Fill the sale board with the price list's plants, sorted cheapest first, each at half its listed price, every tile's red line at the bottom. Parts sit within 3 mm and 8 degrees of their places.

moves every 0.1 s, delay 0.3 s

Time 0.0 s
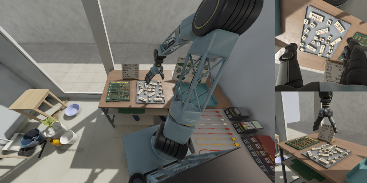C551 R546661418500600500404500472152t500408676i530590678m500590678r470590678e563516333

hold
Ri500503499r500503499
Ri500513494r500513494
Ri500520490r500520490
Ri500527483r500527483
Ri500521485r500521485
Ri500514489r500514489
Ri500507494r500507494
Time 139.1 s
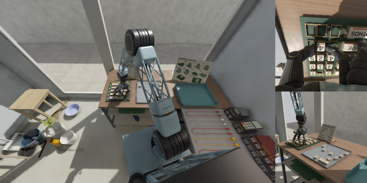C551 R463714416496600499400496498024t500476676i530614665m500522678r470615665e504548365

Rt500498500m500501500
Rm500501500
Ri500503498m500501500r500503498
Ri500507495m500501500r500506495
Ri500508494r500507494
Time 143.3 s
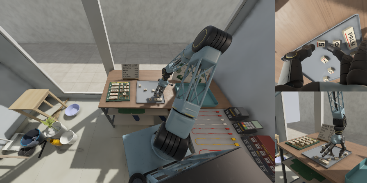C551 R573711423498600497444496417038t500468676i530623659m500530678r470624657e587547360

R500512500t500502500i500502498m500498500
R499510500t500503499i500501499m500496499r500498502
R499507501t500502500i500502498m500498500r500501500
R500503500i500503497
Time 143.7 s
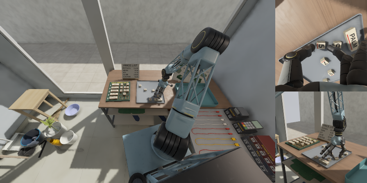C551 R573715423498600496445496417038t500468676i530623659m500529678r470624657e587550363

hold
Rt500501500i500503497m500498500
Rt500505500m500495500
Rt500503499i500502498m500496499r500499500
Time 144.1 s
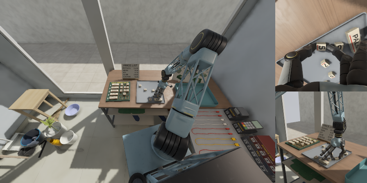C551 R573717424498600497445496417034t500470676i530622660m500527678r470624658e587551364

Rt500501500i500503497m500499500r500501499
Rt500502500i500503498m500496499r500501499
Ri500501499r500501499
Rt500502499i500499500r500499500
Rt500503499i500497503r500499501
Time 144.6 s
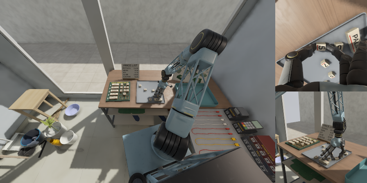C551 R573717424498600497445496417030t500472676i530621661m500525678r470621661e587551364

Ri500495504
Ri500495504m500496499r500502498
hold
R500499500
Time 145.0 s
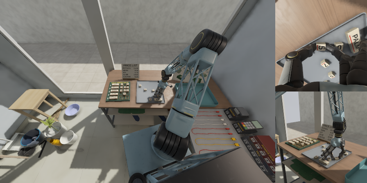C551 R573717424498600497445496417029t500472676i530620661m500525678r470617663e587551364

R500495500i500499501r500497502
R499489500
R498482500500501500500
R495477500501504500500
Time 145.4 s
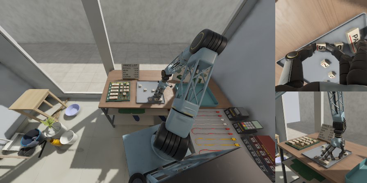C551 R573716423498600497445496417029t500472676i530616664m500524678r470619662e587550363

R483479499500510500500
R470485497500518500500
R456493497500525500500
R448498497500530500500
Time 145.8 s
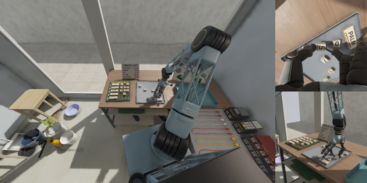C551 R571708423498600497441497419029t500472676i530615665m500524678r470616664e584544360

R445500496500532500500
R445500496500532500500
R447499496500532501500
R448500496500531501500
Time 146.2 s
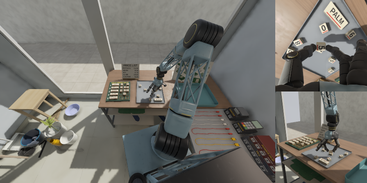C551 R551706422497600498414497449029t500472676i530615665m500524678r470616664e565539362

R449500496500530500500
R449499496500530500500
R450499496500529500500
R451500496500529500500e449500494
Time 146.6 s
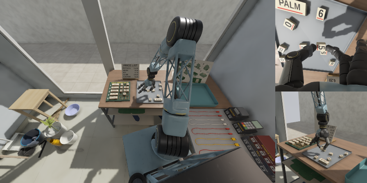C551 R528706420496600500400496495029t500472676i530615665m500524678r470616664e544537363

R451500496500529500500e449502492
R450500496500529500500e451503490
R450500496500529501500e452504489
R450500497500529501500e452504488
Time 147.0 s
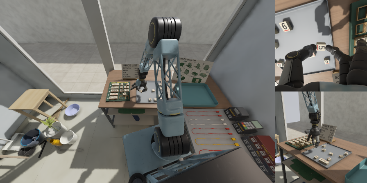C551 R506706419497600501408497540029t500472676i530615665m500524678r470616664e522537361

R450499496500529500500e453506486
R451500496500529500500
R450500496500530500500
R448500496500531500500
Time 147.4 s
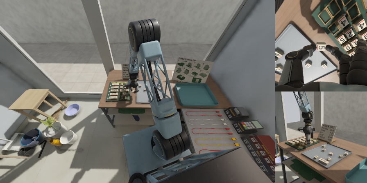C551 R487706418497600502431496572029t500472676i530615665m500524678r470616664e506538357

R452502496501528500500
R460506496501524500500
R473508498500516500500
R487511499500508500500
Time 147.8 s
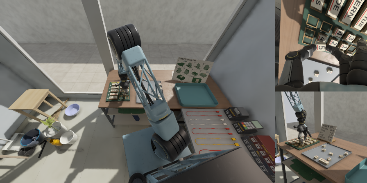C551 R462706416499600503476497597029t500472676i530615665m500524678r470616664e481544348

R496510501
R499507500
R500503500500500501500
hold
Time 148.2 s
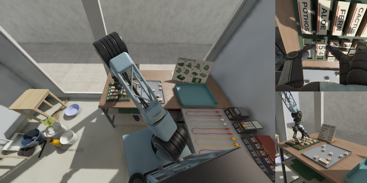C551 R452710415501600503497497600029t500472676i530615665m500524678r470616664e473549346

R501500500
hold
hold
R500501500500501500500
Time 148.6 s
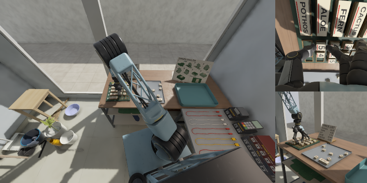C551 R452711415500600503497497600029t500472676i530615665m500524678r470616664e473549347

R500502501
R500503501500501500500
R501504500
R501504499
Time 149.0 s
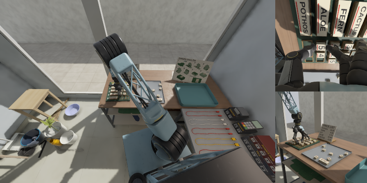C551 R452712415500600503498497600029t500472676i530615665m500524678r470616664e473550347

R500503500i500501499r500499501
Rt500501500m500498500
Rt500499500i500500501m500501500r500500499
Rr500500499
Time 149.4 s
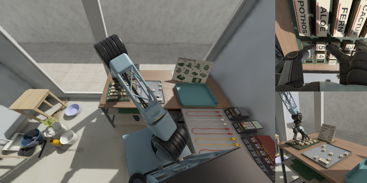C551 R452713415500600503499497600029t500472676i530615665m500524678r470615664e473551348

Rt500499500i500499501m500501500r500501499
Rt500499500m500501500
Rt500498500m500502500
Rm500503500
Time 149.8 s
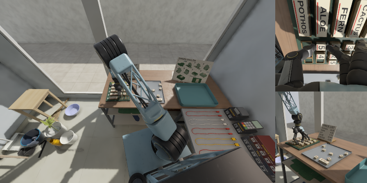C551 R452713415500600503499497600031t500471676i530615665m500525678r470615664e473551348

hold
Rm500503500
Rm500503500
hold
hold
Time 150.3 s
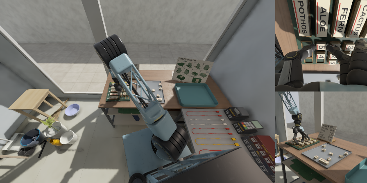C551 R452713415500600503499497600034t500469676i530615665m500527678r470616664e473551348

Rm500503501
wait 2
R500497500m500503501
R500493500t500499500m500505501
R502488500500501500500m500505501
R505485501500503500500i500504496m500501500r500504497
R515486505500510500500t500499500i500505496r500506495
R526490509500518500500i500505496r500507495
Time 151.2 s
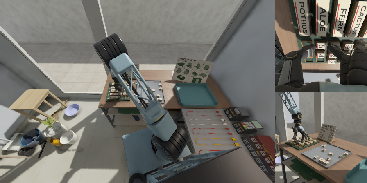C551 R452710415500600503499497600039t500469676i530615665m500531679r470616664e474549347

R537495512500526500500r500505496
R546498515500531500500i500505496r500503498
R550500516500534500500i500505495
R551501516500535500500r500503497e503506509
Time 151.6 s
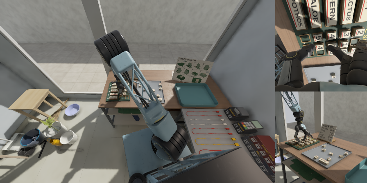C551 R463706419501600504525496597040t500468676i530619662m500531679r470624658e476546346

R550500516500535500500i500505496r500502498e503508510
R550500517500534499500r500502498
R551500517500534499500r500503497
R550500517500534500500
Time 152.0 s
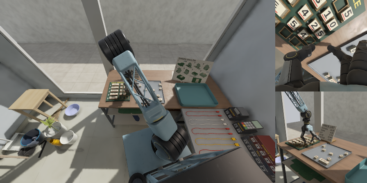C551 R485706426502600503571497571040t500468676i530620661m500531679r470623659e479548350

R550500516500535500500
R551500516500535500500
R550500516500534500500
R550500517500534499500
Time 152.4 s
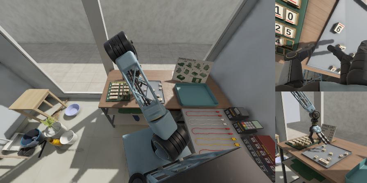C551 R507706433503600501597497525040t500468676i530623658m500531679r470622659e483552357

R551500517500534499500
R550500516500534500500e510520520
R551500516500535500500
R550500517500534499500
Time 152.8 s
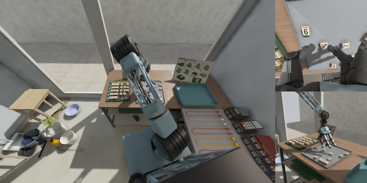C551 R526706439503600499598497478040t500468676i530623658m500531679r470622659e486557363

R550500517501534499500
R551500516501534500500
R551500516500534500500
R548501515500533500500
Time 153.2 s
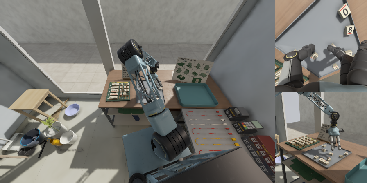C551 R551706447502600497568496427040t500468676i530623658m500531679r470622659e494568375

R540503513501528499500e519522517
R531505510501521499500e514520514
R518508506500512500500
R509509502500505500500
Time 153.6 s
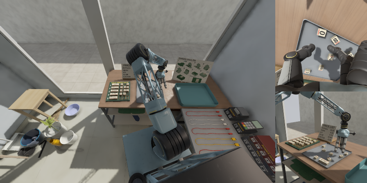C551 R572706454501600496526496403040t500468676i530623658m500531679r470622659e504578383

R502507501501502500500
R500504500
R500502499
hold
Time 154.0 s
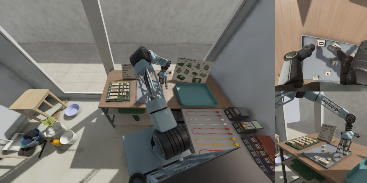C551 R577710456500600496514496401040t500468676i530623658m500531679r470622659e508582386

hold
R500500500
R500501500
R501504500
R501508501
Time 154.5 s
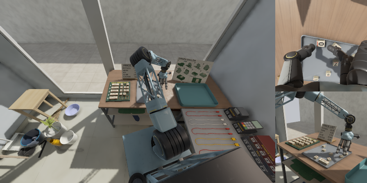C551 R577711456500600497514497401040t500468676i530623658m500531679r470622659e508582386

R501511500
R500512500t500502500i500501499m500497500r500502498
R500509500t500503499m500495499r500501499
R500506500t500503499i500498501r500499500
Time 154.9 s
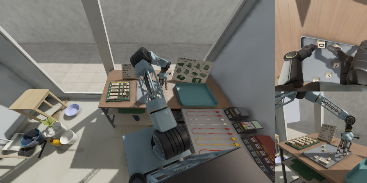C551 R577713456500600497514497401040t500468676i530623658m500531679r470622659e508584387

R500503500t500501500i500503498m500499500r500504496
Rr500505496
Rt500501500i500505496m500499500
R500500500t500505500m500495500
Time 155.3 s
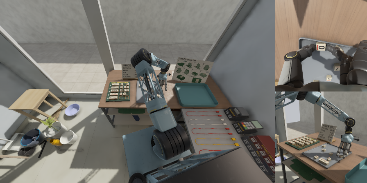C551 R577717456500600497514497401033t500470676i530620661m500527678r470619662e509586388

Rt500501500m500498500r500501499
Rt500502500i500498501m500496499r500498502
Rt500502500i500496503m500496499r500496504
Rt500503499i500494505
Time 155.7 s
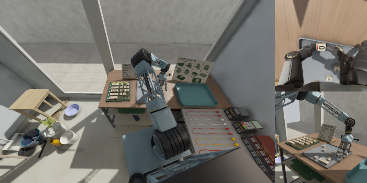C551 R577717456500600497514497401030t500472676i530624657m500525678r470625657e509586388

Ri500495504r500497503
Ri500495504
Ri500496503r500498501
R500499500
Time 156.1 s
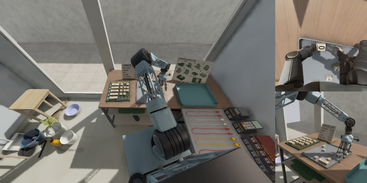C551 R577717456500600497514497401029t500473676i530619662m500525678r470621661e509586388

R500494500
R500488500
R499482499
R496478498500497500500
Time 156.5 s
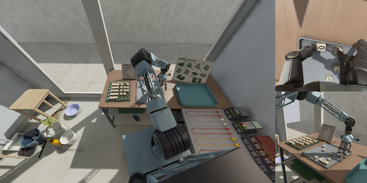C551 R577716456500600497514497401029t500473676i530615665m500525678r470614666e509586388

R487480495500490500500e489484490
R478485492499482500500e484484488
R467492488499474500500e481481485
R461498485500468500500e480478482
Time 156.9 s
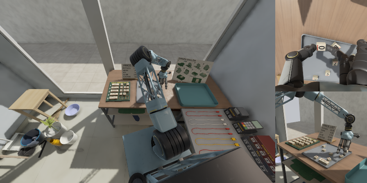C551 R575708455501600497520497402029t500473676i530615665m500525678r470613666e506579385

R458500484500466500500
R457499484500465500500
R458499484500465500500
R458500483499465500500
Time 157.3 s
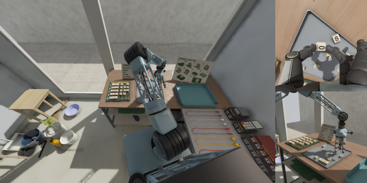C551 R559705449502600498561497421029t500473676i530615665m500525678r470613666e498570377

R457500483499465500500
R457500484500466500500e487482481
R457499484500466500500
R457500483499466500500
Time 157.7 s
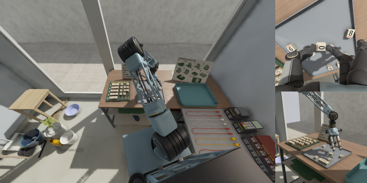C551 R542705443503600499591497458029t500473676i530615665m500525678r470613666e494562371

R458500484499466500500
R458500484500465501500
R458500483500465501500
R458499484500466500500
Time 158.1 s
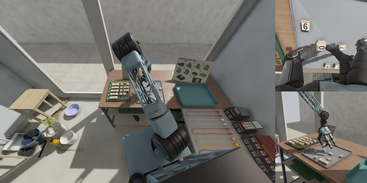C551 R521705435504600500599496517029t500473676i530615665m500525678r470613666e488552361

R457500484499466500500
R457500484499465501500
R459500484500465501500
R458499484500466500500
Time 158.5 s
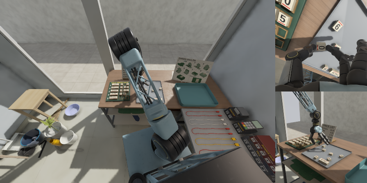C551 R502705427503600502576496565029t500473676i530615665m500525678r470613666e487546355

R457500483500466500500e492494489
R459501484500467501500
R467503487500472501500
R475506491500479500500
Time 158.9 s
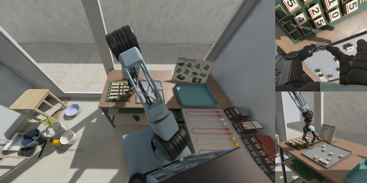C551 R486705421502600503538497592029t500473676i530615665m500525678r470613666e486544351

R484509494499488500500
R493511497499495501500
R499509500500499501500
R501506500
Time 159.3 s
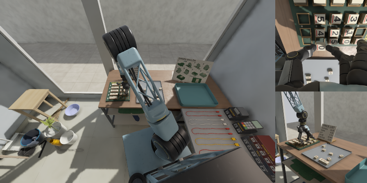C551 R472708416500600503499497600029t500473676i530615665m500525678r470613666e483544349

R500503499
hold
R501500500500500500500
hold
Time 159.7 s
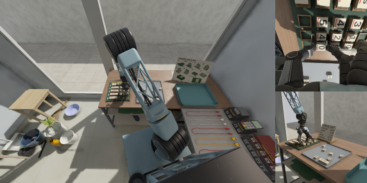C551 R471711416500600503498497600029t500473676i530615665m500525678r470613666e483545351

R500500500
R500501500
R500503500
R500504500
R500504500
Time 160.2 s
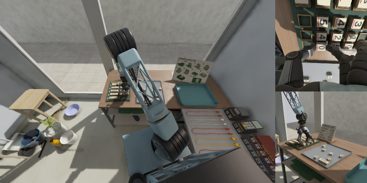C551 R471711416500600503498497600029t500473676i530615665m500525678r470613666e483546351

R500503500
Rt500501500m500497499r500505497
Rm500499500r500502499
R501500500t500499500m500501500r500499500
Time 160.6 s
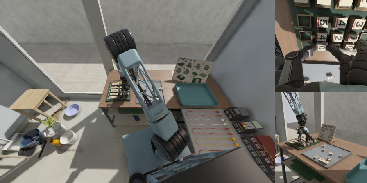C551 R471713416500600503498497600029t500473676i530615665m500525678r470613666e483547352

Rr500498502
Rt500499500m500501500
Rt500498500m500501500
Rm500502500
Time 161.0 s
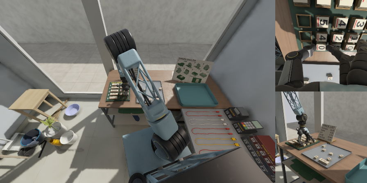C551 R471713416500600503498497600030t500472676i530615665m500526678r470615665e483547352

Rr500499501
hold
Rr500500499
Rm500502500
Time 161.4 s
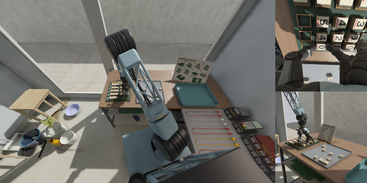C551 R471713416500600503498497600033t500470676i530615665m500526678r470614666e483547352

Rr500501499
hold
hold
R500496500
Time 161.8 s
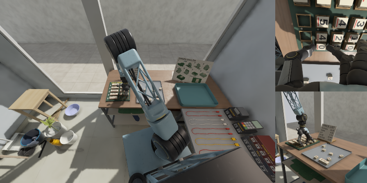C551 R471713416500600503498497600034t500470676i530615665m500527678r470609669e483547352

R500492501m500502501r500504497
R502488501500499500500i500503498m500501500r500508494
R506486501i500510492m500499500r500515488
R517487505t500501500r500511491
R530490510500499500500r500506495
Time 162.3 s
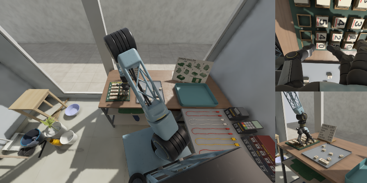C551 R472710416500600503497497600035t500470676i530616664m500529678r470611668e484545351

R544495515500498500500r500505496
R554499518500498500500
R559500520500498500500
R560500520500498500500r500502498
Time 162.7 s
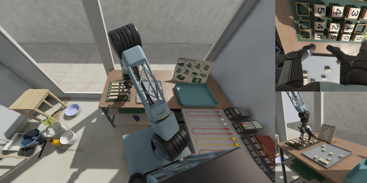C551 R484706420500600503495497600034t500471676i530624657m500528678r470620662e492541353

R559500519500498500500
R556500518500498500500r500501499
R548502516500498500500e526505513
R537505512e518507511
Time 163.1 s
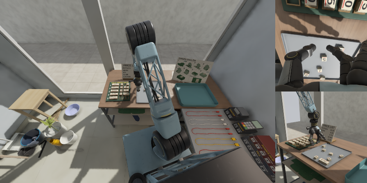C551 R506706427499600503492497600033t500471676i530625657m500527678r470624658e505541359

R521508507e511507509
R509508503e505506507
R503507501e501504504
R500505500e499503502
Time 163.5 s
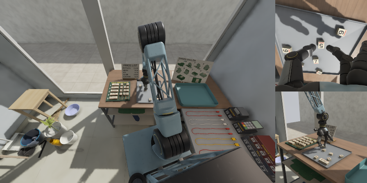C551 R526708434499600503490497599033t500471676i530625657m500527678r470624657e519544366

R500503500e499502501
Re499500500
hold
hold
